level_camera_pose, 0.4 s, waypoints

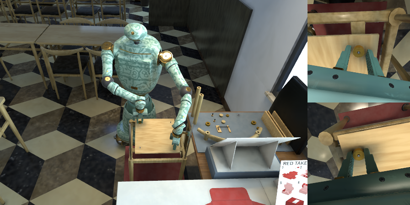R -51 1234 1217, -1 100 0, 99 1 11, 25. L 212 1232 981, -1 100 0, -20 -1 -98, 35. Base. Camera 1976, 3 65 76, 100 -5 0
R487809554499600500599501511025 L553808495499600500480499402035 B500500500

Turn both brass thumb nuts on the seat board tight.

R487808554500600499573499431000 L553808495500600500565500424040 B500499500
